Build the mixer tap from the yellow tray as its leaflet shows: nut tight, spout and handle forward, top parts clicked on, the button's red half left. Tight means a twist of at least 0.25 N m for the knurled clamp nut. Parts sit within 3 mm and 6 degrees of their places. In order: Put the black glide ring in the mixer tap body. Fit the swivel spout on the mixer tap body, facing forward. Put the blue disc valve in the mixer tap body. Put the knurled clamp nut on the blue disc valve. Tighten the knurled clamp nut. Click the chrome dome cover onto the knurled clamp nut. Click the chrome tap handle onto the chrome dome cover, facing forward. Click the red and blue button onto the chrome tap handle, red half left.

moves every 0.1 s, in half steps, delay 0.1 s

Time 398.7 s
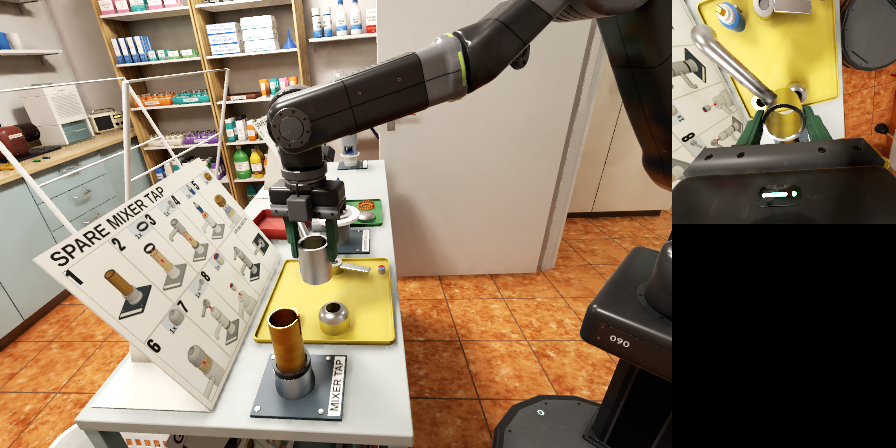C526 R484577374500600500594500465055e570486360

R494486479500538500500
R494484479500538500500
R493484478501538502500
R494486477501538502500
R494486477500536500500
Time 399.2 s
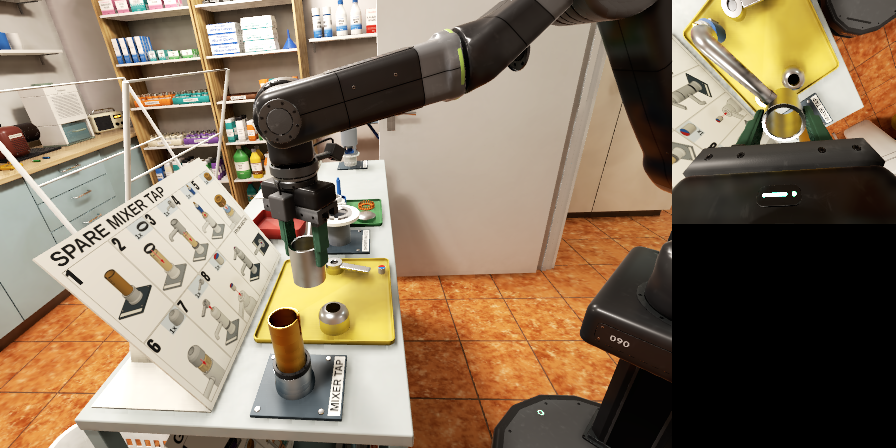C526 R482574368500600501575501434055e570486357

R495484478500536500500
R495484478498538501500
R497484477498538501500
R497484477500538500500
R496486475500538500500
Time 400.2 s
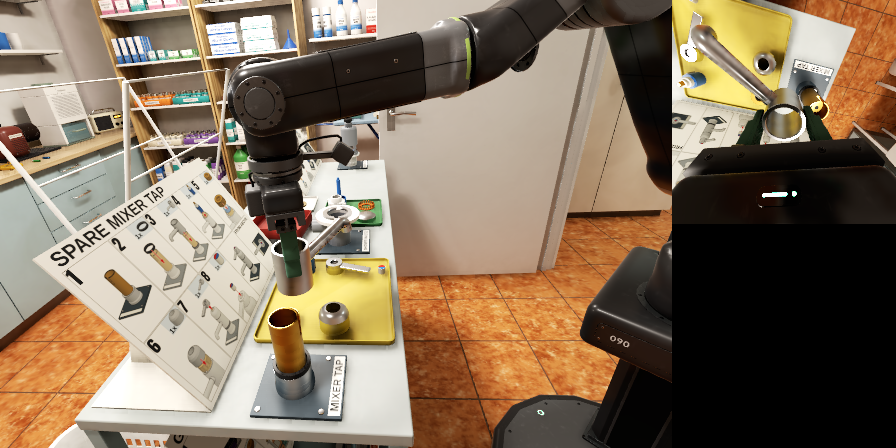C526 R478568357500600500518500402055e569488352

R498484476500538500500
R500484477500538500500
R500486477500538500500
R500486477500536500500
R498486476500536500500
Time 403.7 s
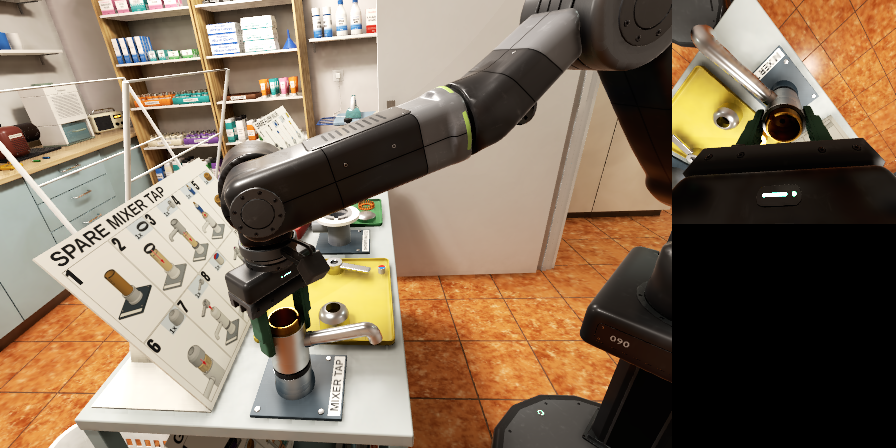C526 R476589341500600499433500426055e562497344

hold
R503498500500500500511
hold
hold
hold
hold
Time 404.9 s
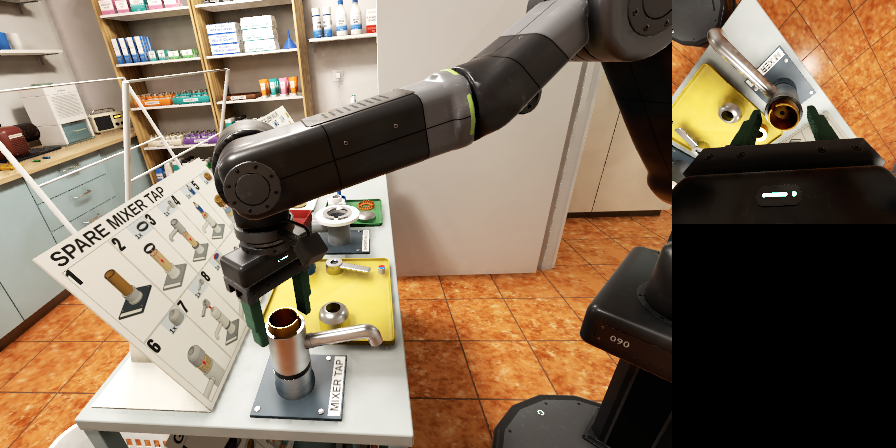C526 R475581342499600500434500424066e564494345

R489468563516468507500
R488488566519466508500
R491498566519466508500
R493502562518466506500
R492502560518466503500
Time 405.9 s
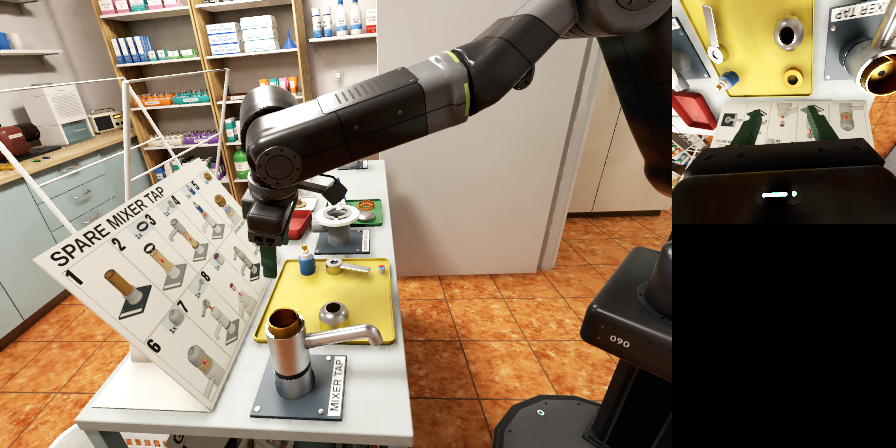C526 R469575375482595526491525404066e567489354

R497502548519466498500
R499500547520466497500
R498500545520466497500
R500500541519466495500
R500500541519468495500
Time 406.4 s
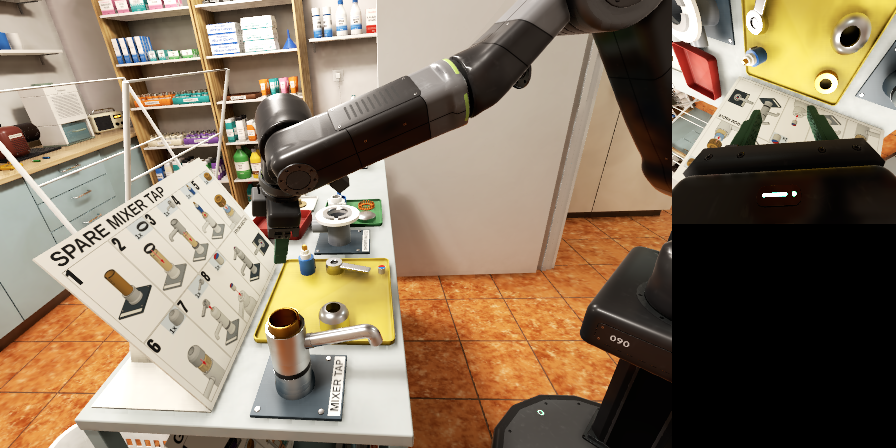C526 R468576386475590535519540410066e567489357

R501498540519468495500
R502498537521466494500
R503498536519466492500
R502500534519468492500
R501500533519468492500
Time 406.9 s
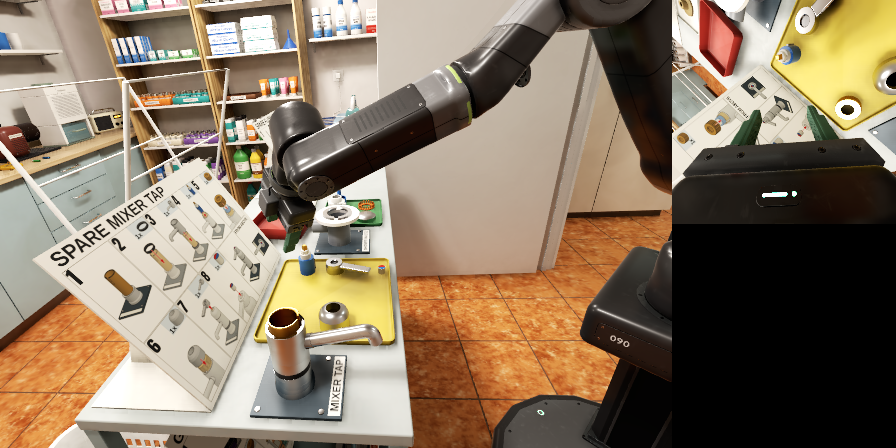C526 R467576397469585542547552429066e568488360

R502500529519468492500
R502498529518468491500
R504500527520468489500
R503500526520468489500
R503500523520468489500
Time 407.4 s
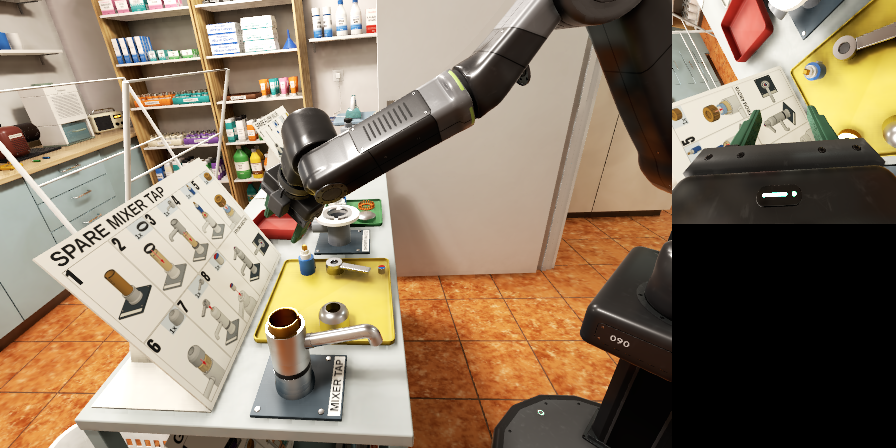C526 R467577405462580547572557460066e569487364

R505500522520468489500
R506502521518468488500
R505502519517468489500
R505504516517468489500
R507504515518468488500
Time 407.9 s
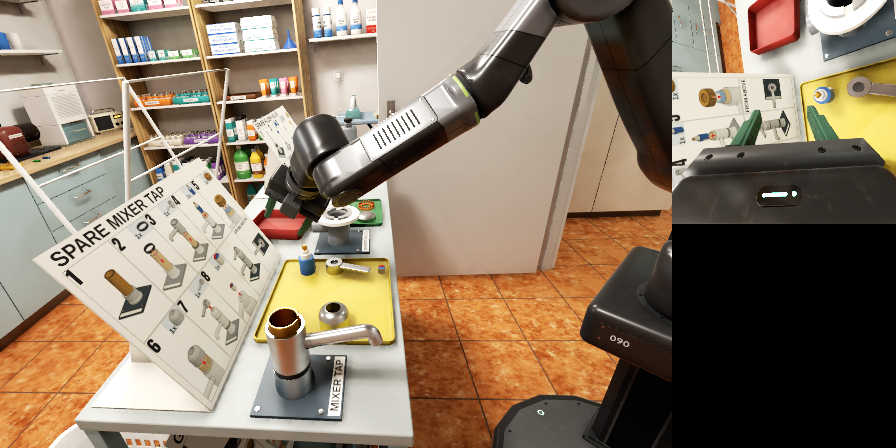C526 R468577411457576548584554490066e570486367

R507504515518468488500
R506504513518468488500
R507504512518468488500
R507504509518468488500
R509506508518468488500
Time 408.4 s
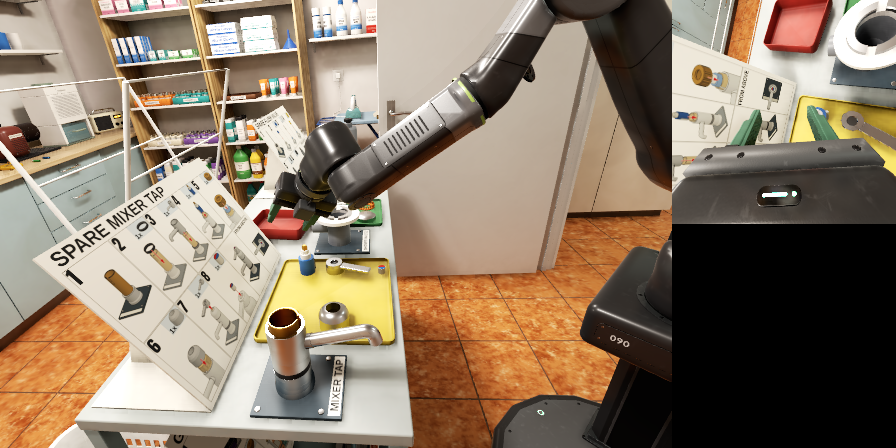C526 R468579414452574547587542524066e571485370

R511508507518468488500
R511508507517468486500
R509508505517468486500
R511510504516468488500
R512512503517468489500
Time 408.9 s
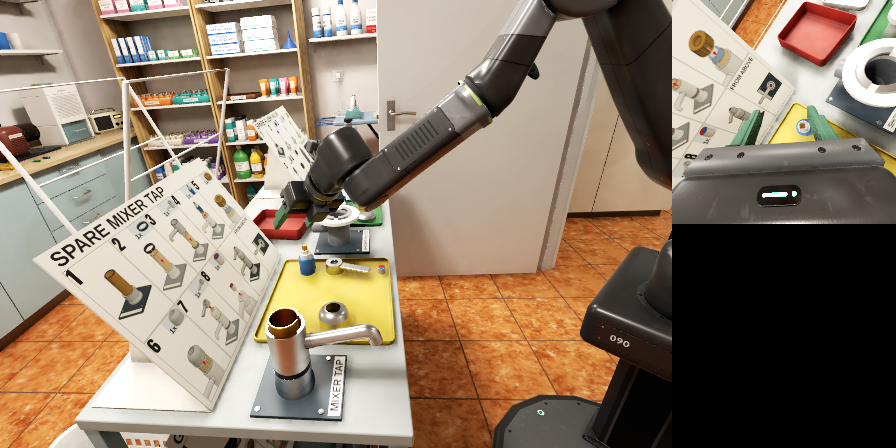C526 R470582416447572544580525555066e572485373

R513512500518468488500
R514514499517468486500
R513516497516470488500
R512518498512474490500
R510520497508482494500
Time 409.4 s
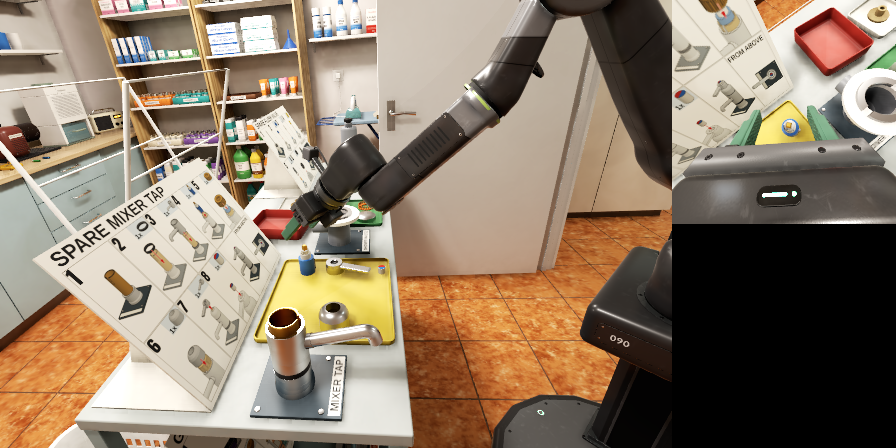C526 R473586416443572539562506579066e573484376

R507514497503490498500
R504506499502496499500
hold
hold
hold
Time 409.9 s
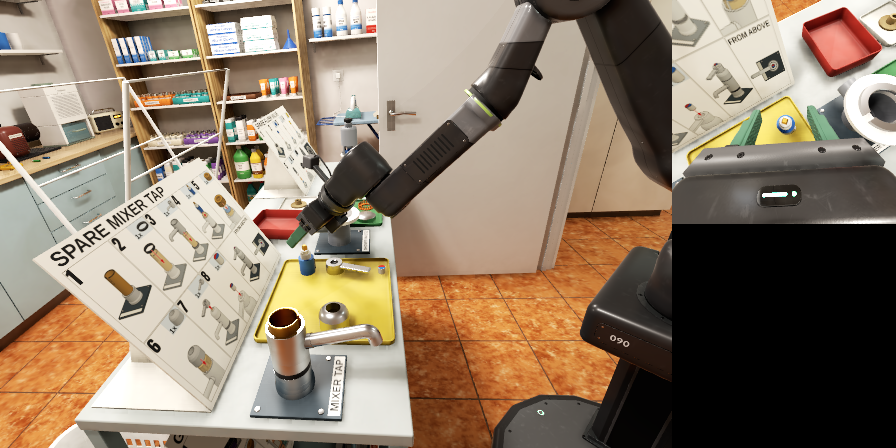C526 R474589416442573537554500584066e572485377

R503528500500498500483
R503556500
R503562500
R503544498
R503524498
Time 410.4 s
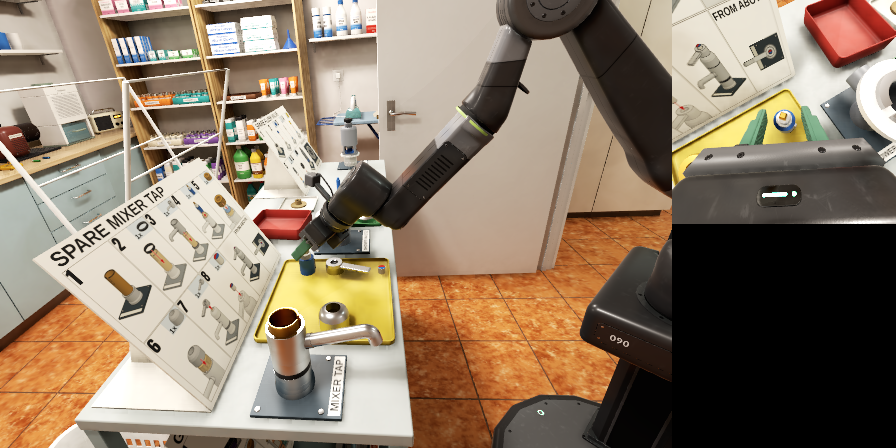C526 R474599416442573537554500584049e569489381

R503508500
hold
hold
hold
R502498499500500500460
R502498499500500500460
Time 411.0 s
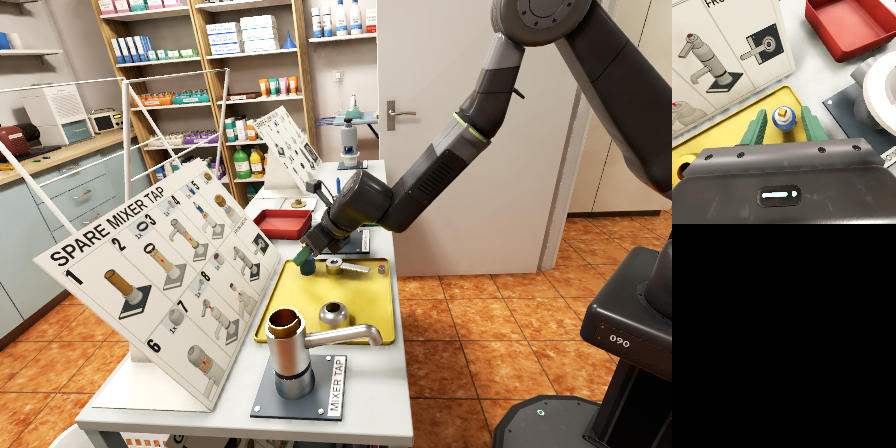C526 R474602416442573537554500584049e567491383

R503498500500500500460
R503498500
hold
R502498499500500500466
hold
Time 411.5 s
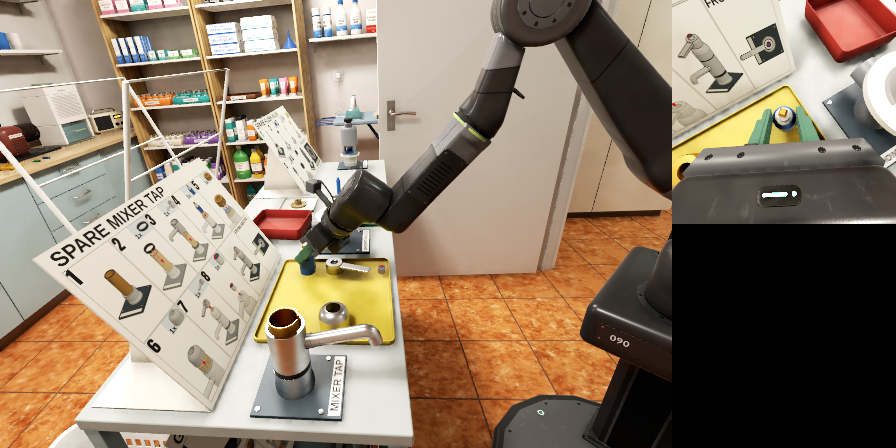C526 R474602416442573537554500584033e567491383

hold
R503490500
R503476500
R492456496502506503500
R476436486508514507500
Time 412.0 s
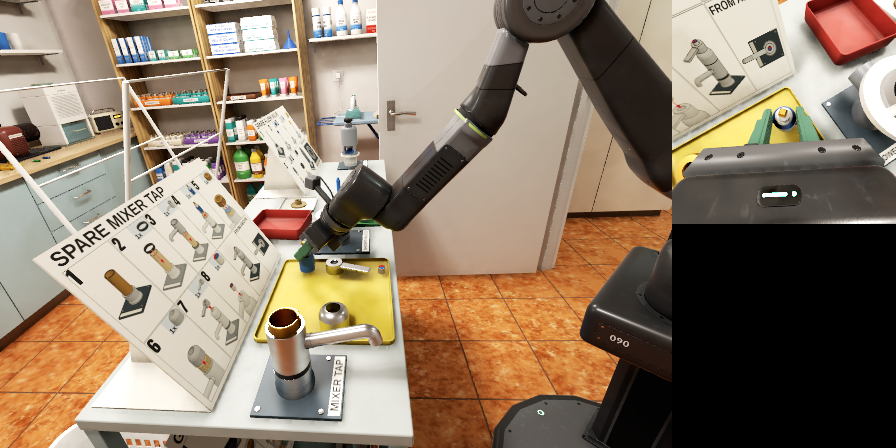C526 R474599416442573537554500584033e568490382

R462426469510522510500
R454428452510528512500
R454432437508532514500
R463438425507534512500
R477444413502534509500
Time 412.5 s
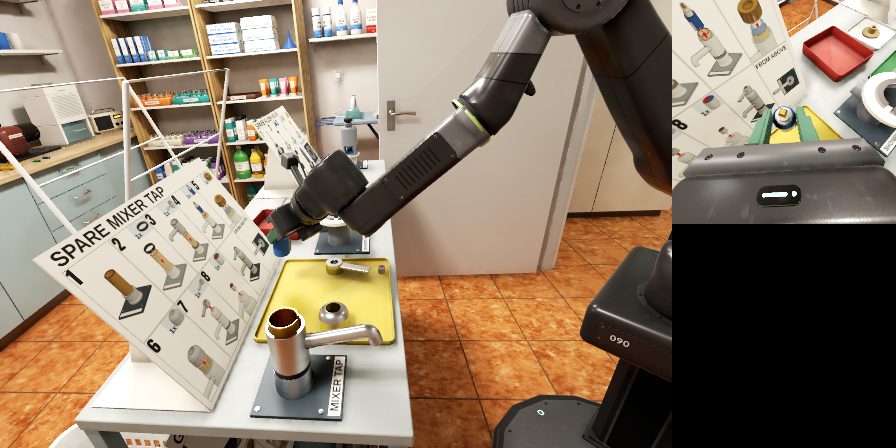C526 R463581405446564555572501570033e567489367

R492452407499532506500
R504458402498530504500
R511464399497528502500
R520470397494524499500
R527476396492522496500
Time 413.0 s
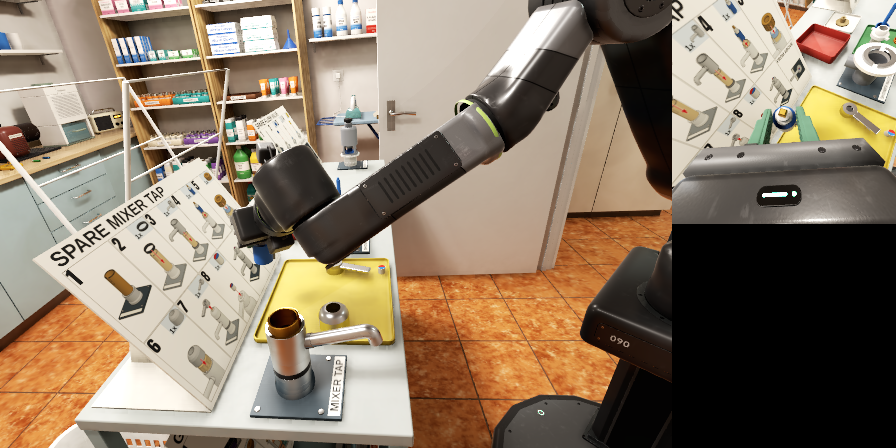C526 R462570379461563567588505547033e566491349

R531478398492520496500
R536482397492518493500
R538484400491516492500
R540486406491514492500
R537494424494510492500
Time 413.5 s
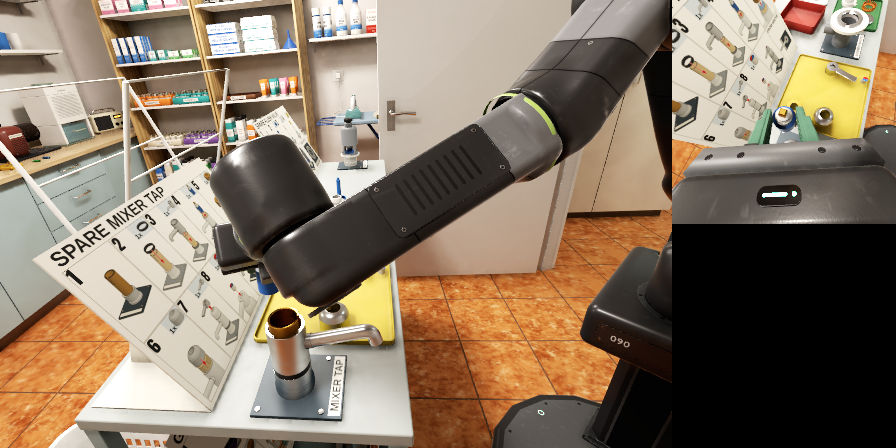C526 R471565352476570567595503532033e568493334

R527506450496506495500
R516512475498504497500
R507508489
hold
hold
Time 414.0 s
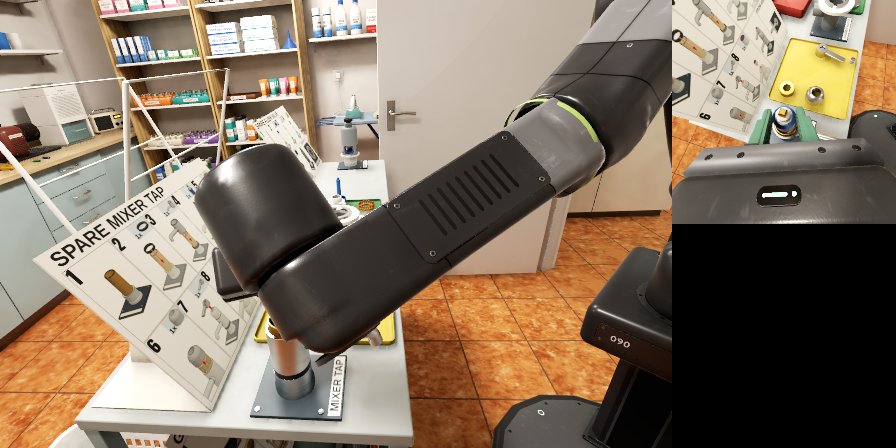C526 R475567342481573566596500527033e569494328

R503498500
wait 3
R503502500
R503506500
R503508500
R502508499
R502510499
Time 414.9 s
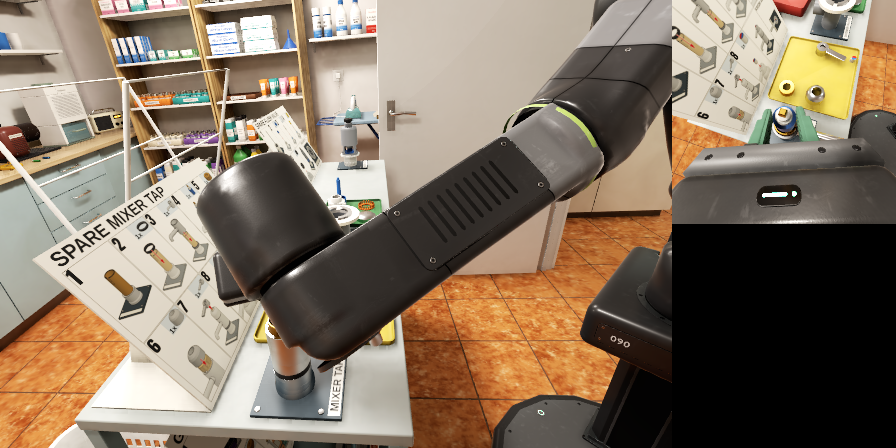C526 R476569342481573566596500527033e569495328

R503510500
R503510500
R503508500
R503510500
R503510500
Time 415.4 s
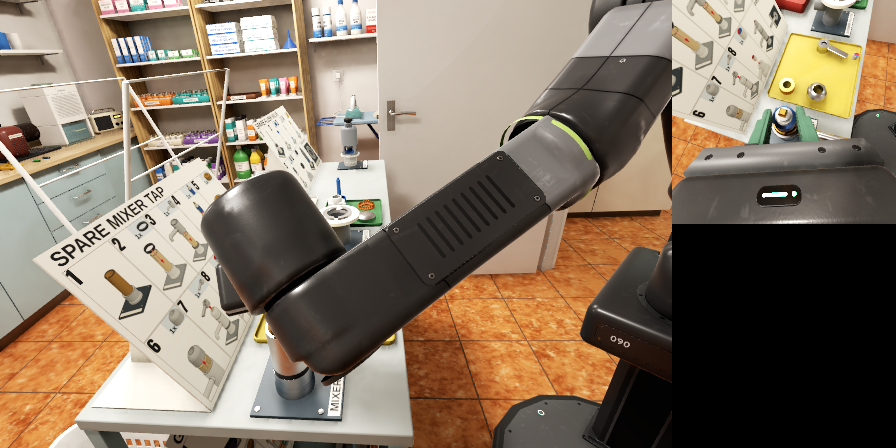C526 R475572342481573566596500527033e568496328

R503510500
R503510500
R503510500
R503508500
R503508500
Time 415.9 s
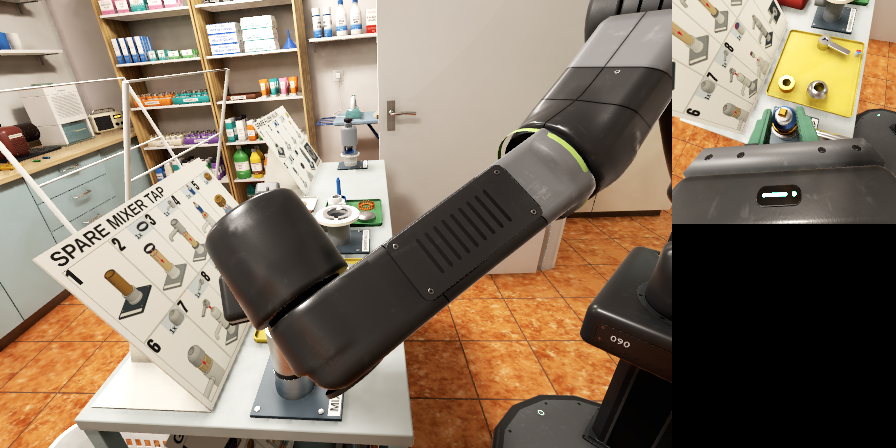C526 R475575342481573566596500527033e567497327

R503508500
hold
hold
R503498500
hold
hold
hold
R503498500500500500529
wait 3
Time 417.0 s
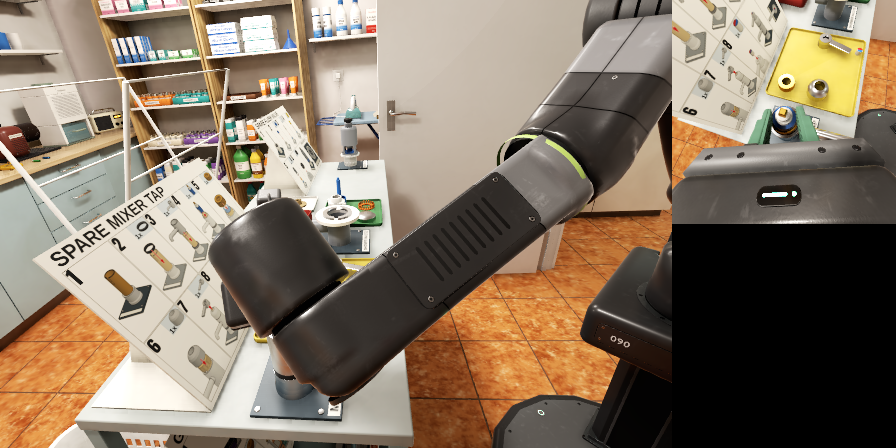C526 R475576342481573566596500527033e567498327

hold
hold
R501496502
R499484508495498497500
R498474520488494494500
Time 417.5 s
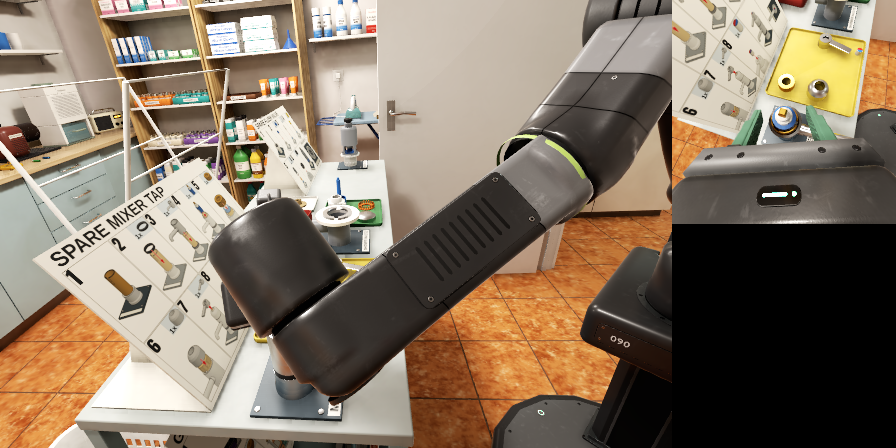C526 R475576342481573566596500527062e567498327

R496482534480490491500
R494504543473488486500
R492518547469486487500
R492526547469486487500
R492526547469486487500
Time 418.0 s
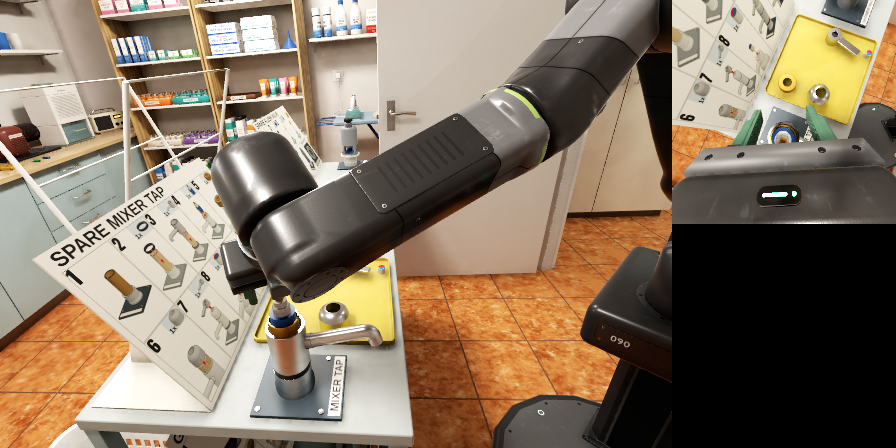C526 R473576351484586549593497536062e568493336

R492528547469484487500
R492528547469484487500
R493528546470486485500
R493536546470486485500
R493546546469486487500
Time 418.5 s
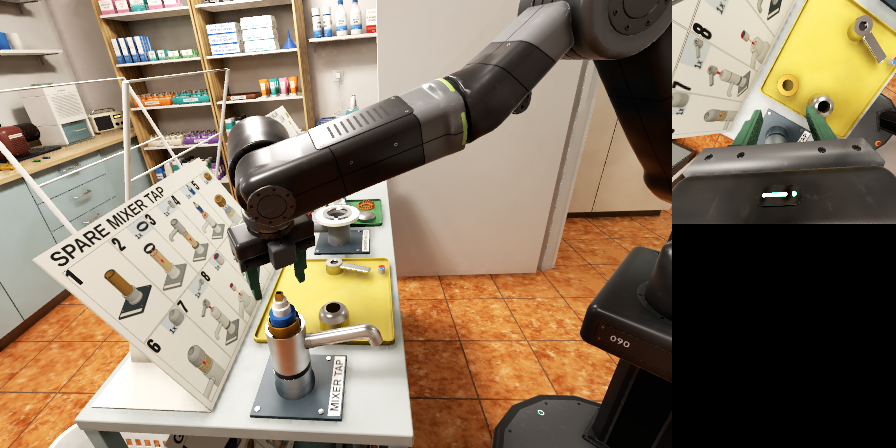C526 R470584364492597521587497550062e562495349

R497562541473488488500
R498572530481490492500
R501566514489494496500
R502546506496498498500
R503524500
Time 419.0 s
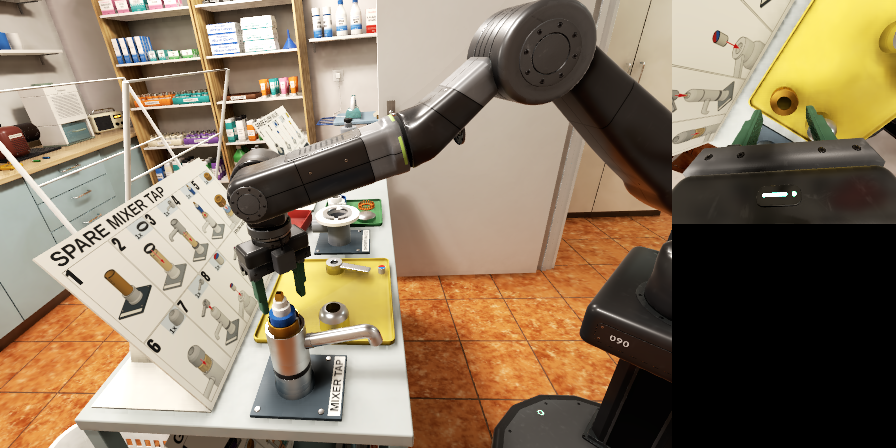C526 R469600373500600500581500559062e554506359

R502508499
hold
hold
R503516500
R504532502
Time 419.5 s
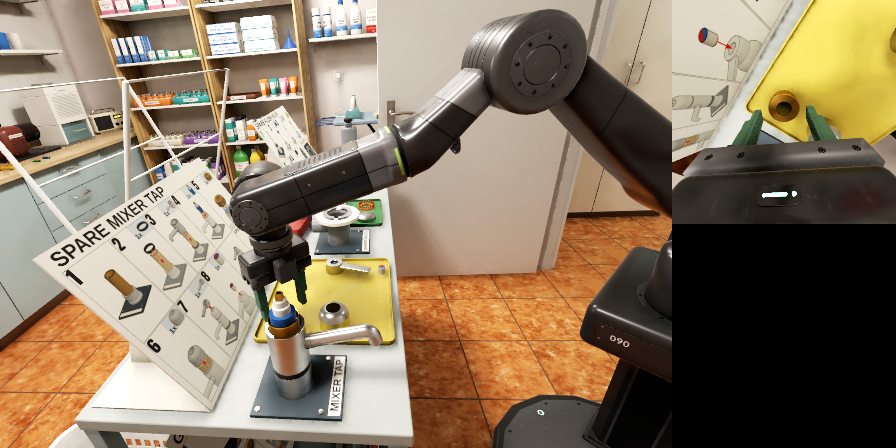C526 R469604373500600500581500559062e553507360

R504534502
R501522502
R502510499
R502504499
hold
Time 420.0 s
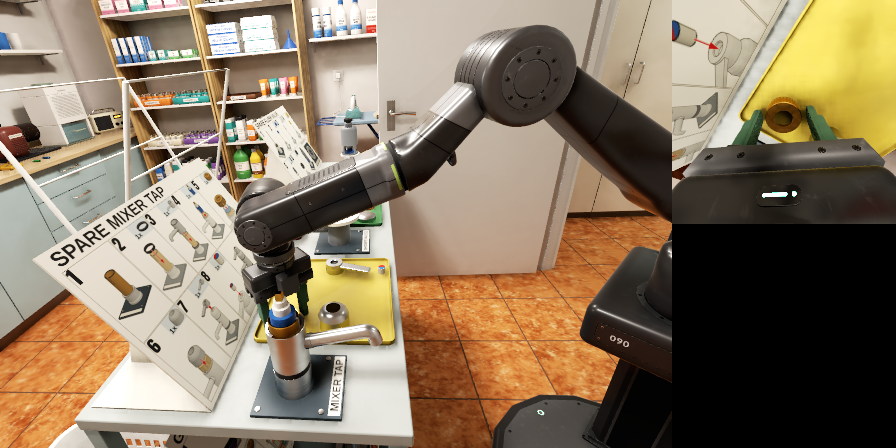C526 R469611373500600500581500558062e551511360

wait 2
R503498500500500500460
R503498500500500500460
R503498500500500500460
hold
R504496499500500500460
R504496499500500500490
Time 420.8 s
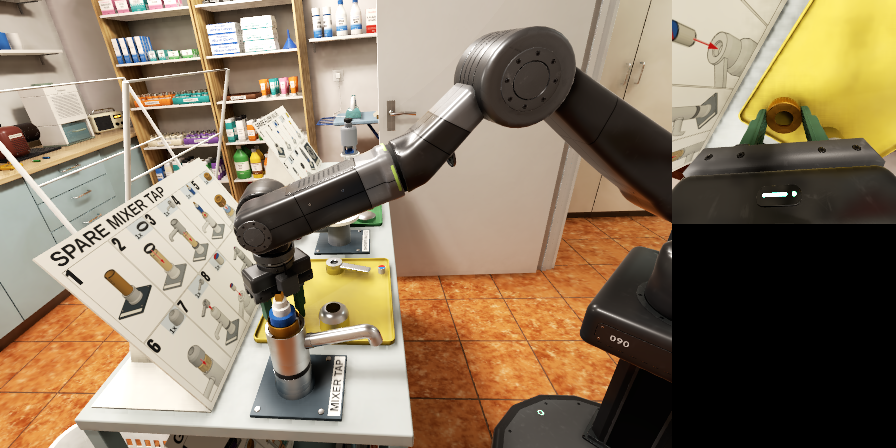C526 R469611374500600500581500559048e551511360

R502484499500498503490
R502462499500496503490
R503434500500492500500
R503408500500486500500
R503394495500480500500
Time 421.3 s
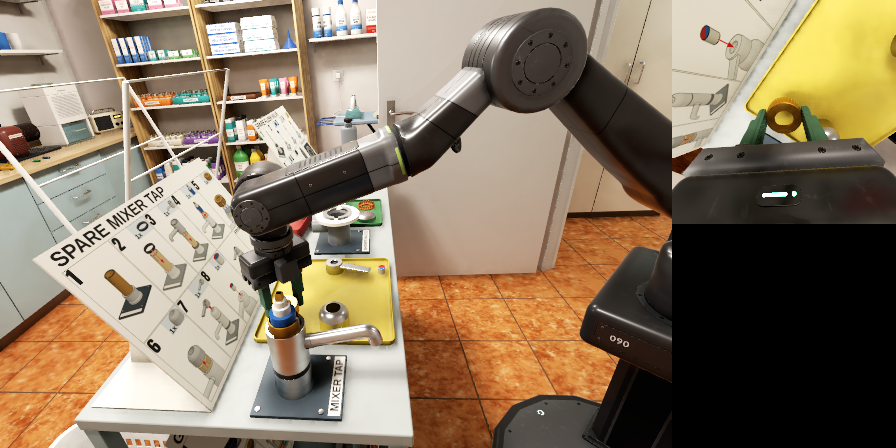C526 R469601373500600500578500562048e553507360

R507388484500474500500
R511400468502470499500
R511418456500464500500
R513438446499462498500
R515450442500462500500
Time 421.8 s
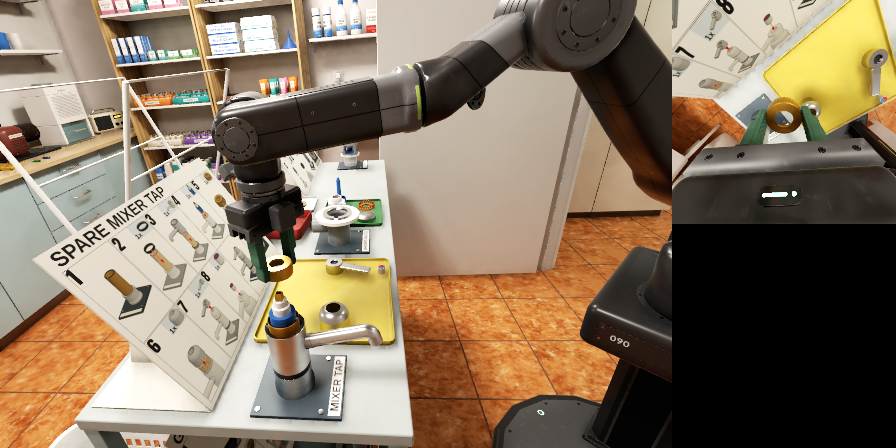C526 R470576366500600500558500581048e560497357

R517456441500462500500
R517458441500460500500
R517460441500460500500
R515464439500460500500
R515486442500464500500
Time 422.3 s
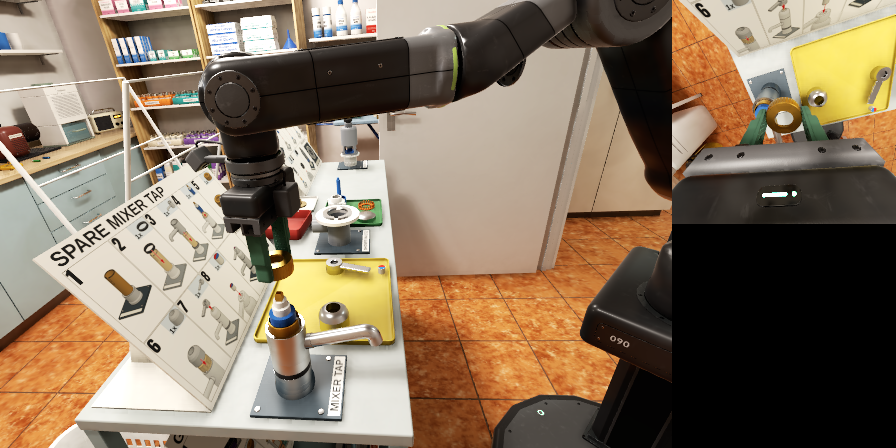C526 R474566350500600500525500597048e565492350

R513520449500468500500
R510542464499476498500
R506544482
R505532496498498501500
R504516499
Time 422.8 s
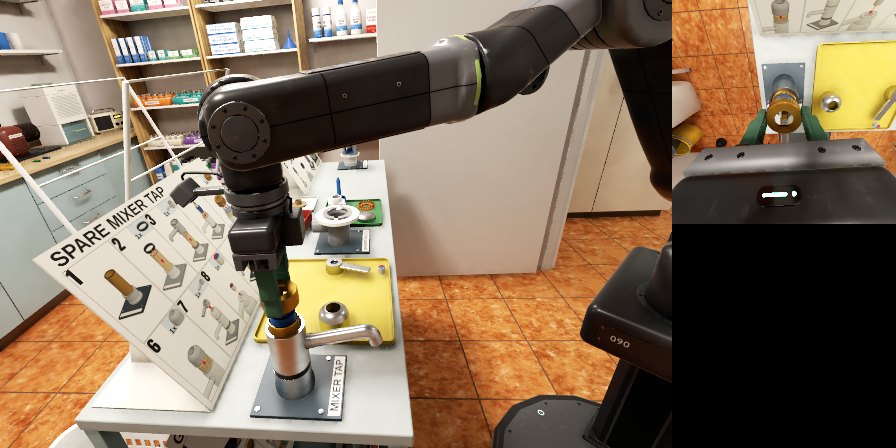C526 R476573341501600500505500600048e566492344

hold
R503498500
hold
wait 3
R502500499
R502504499
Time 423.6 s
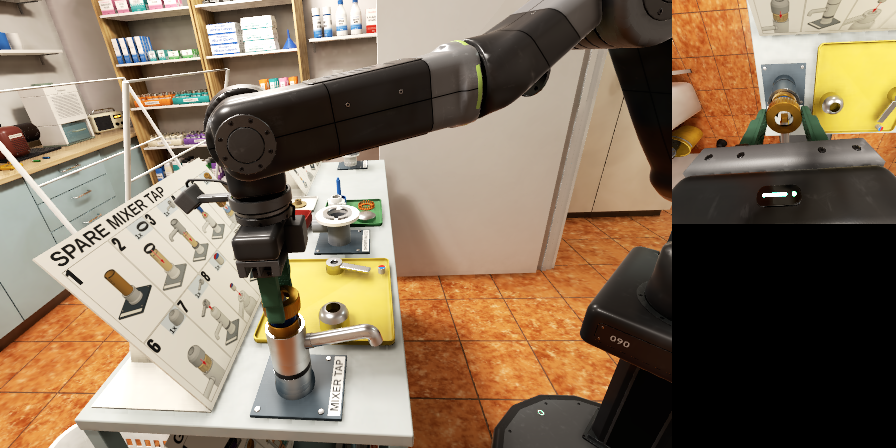C526 R476574341500600500505500600048e566492345

R503508500
R503508500
R503508500
R503508500
R503510500
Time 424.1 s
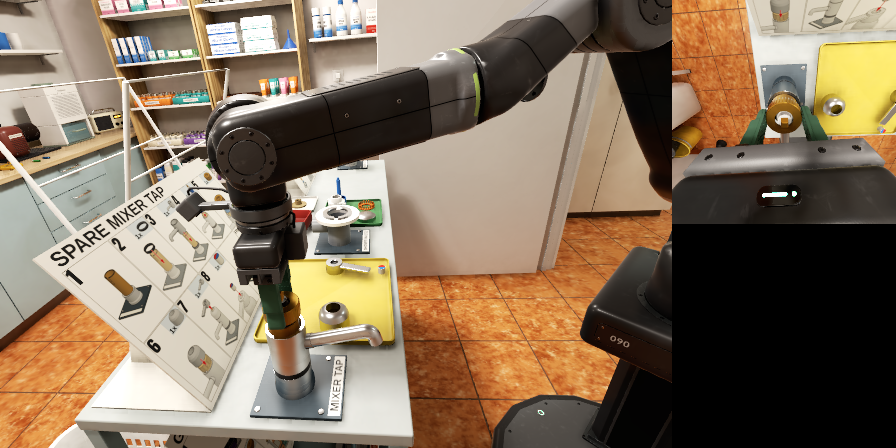C526 R476577341500600500505500600048e565493344

R503510500
R503508500
R504506499
R503498500
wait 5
R504498499500516500500
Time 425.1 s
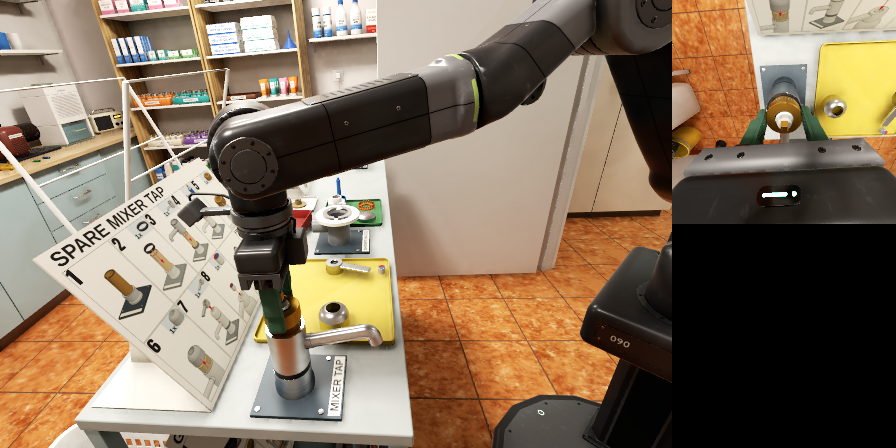C526 R476578341500600500505500600048e565493344

R504498499500554500500
R504500499500584500500
R504500499500594500500
R504500499502594499500
R504500499502594499500
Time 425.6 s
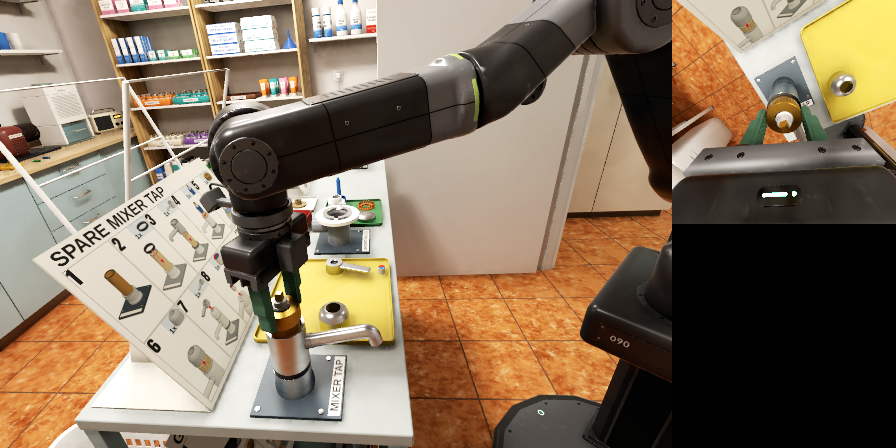C526 R476578341500600500554500584048e565493344

R504500499500594500500
R504502499500596500500
R504502499502596499500
R504500499502594499500
R504500499500594500500
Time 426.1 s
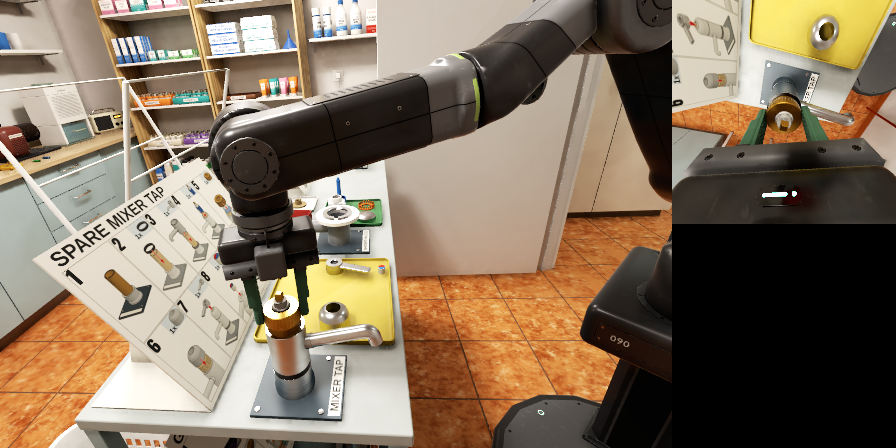C526 R476578341500600500599500512048e565493344

R504500499500596500500
R503500500500596500500
R502500499500594500500
R502500499500594500500
R502502499500596500500
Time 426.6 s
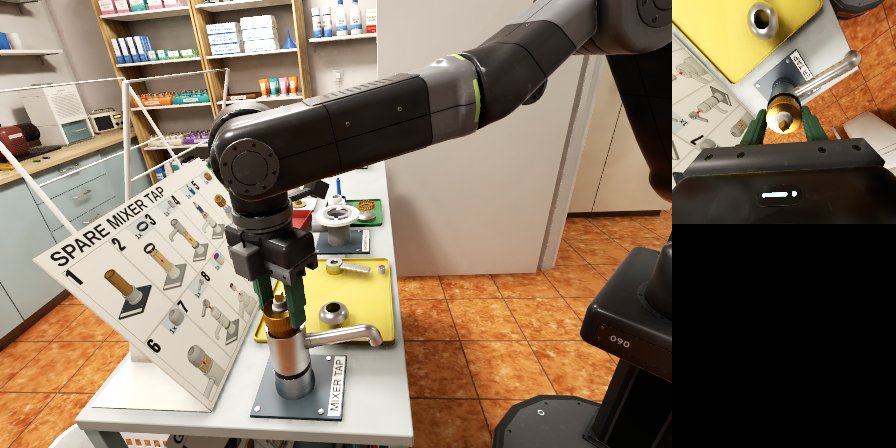C526 R476578341500600500573500432048e565493344

R502500499500596500500
R502500499500594500500
R503502500500594500500
R503502500500596500500
R503500500500596500500
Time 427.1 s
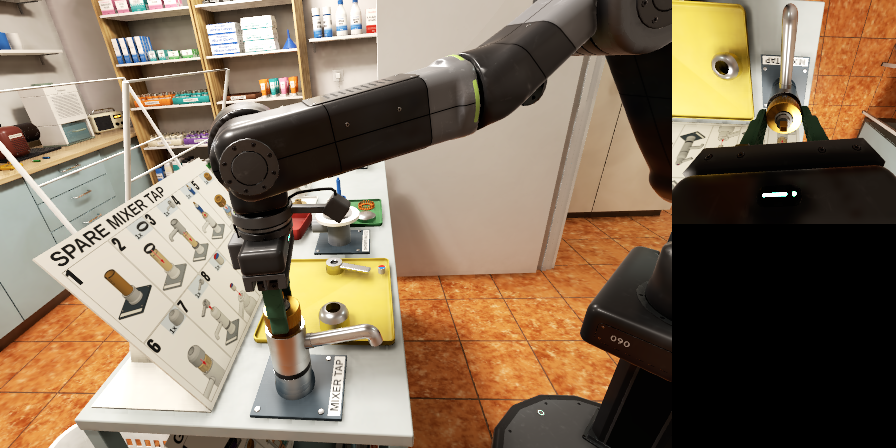C526 R476578341500600500495500400048e565494344

R503500500501594502500
R503500500501594502500
R503502500500596500500
R503500500500596500500
R503500500500596500500
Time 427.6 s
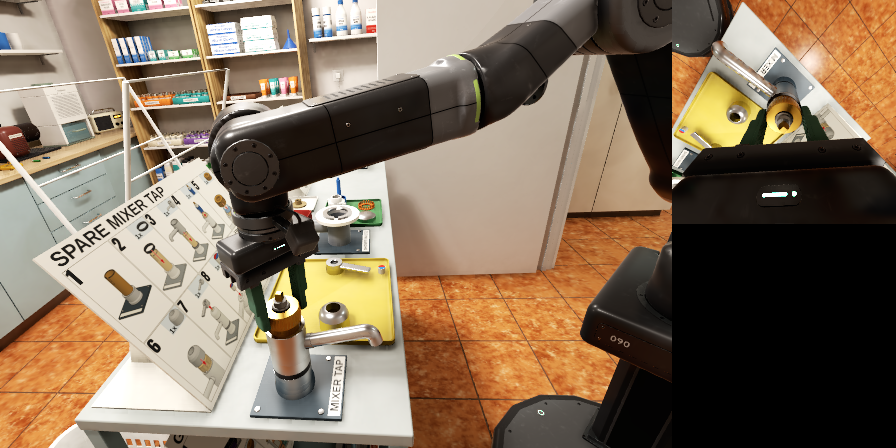C526 R476579341500600500420500440048e565493344

R503500500500594500500
R503500500500594500500
R503502500500596500500
R503502500500596500500
R503500500500596500500
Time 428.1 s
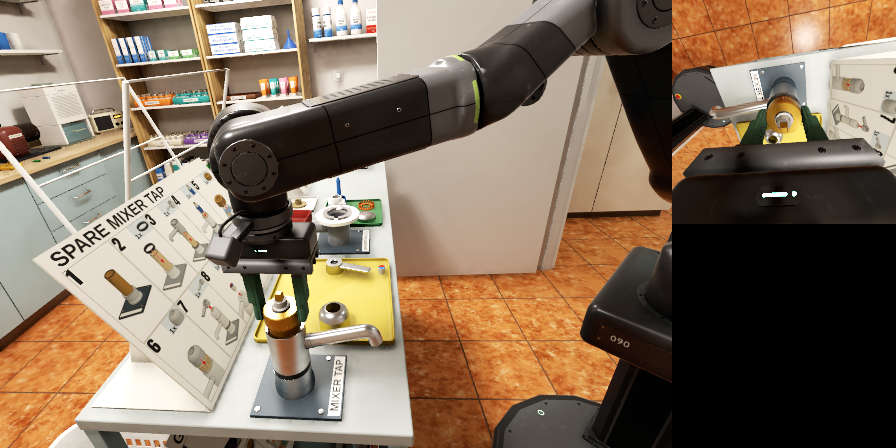C526 R476579341500600500405500532048e565494344

R503500500500594500500
R503502500500594500500
R503502500500578500500
R503502500500542500500
hold
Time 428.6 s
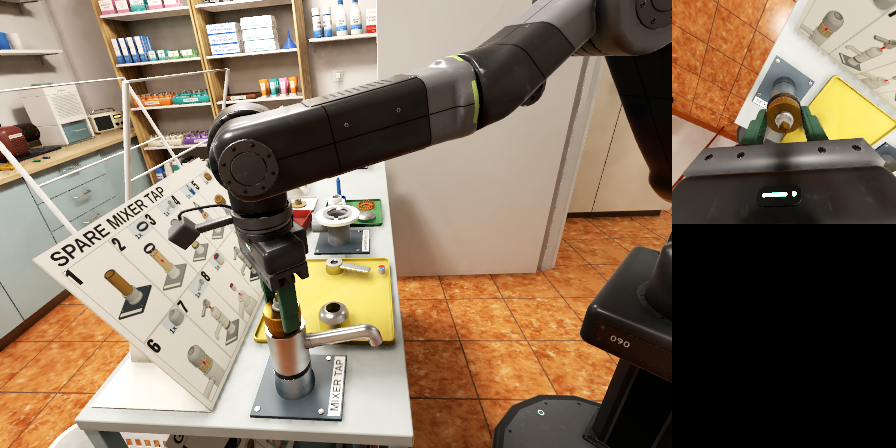C526 R476579341500600500452500588048e565494344

hold
R503498500500500500500
hold
hold
hold
R503498500500500500510
R503498500500500500509
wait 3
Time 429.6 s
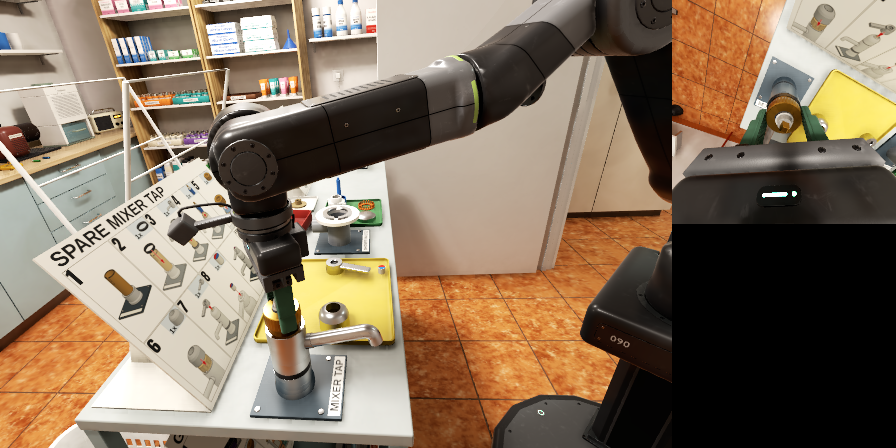C526 R476579341500600500457500590049e565494344

hold
R503498498500498500500
R504498499500468500500
R504498499500426500500
R503498500500402500500
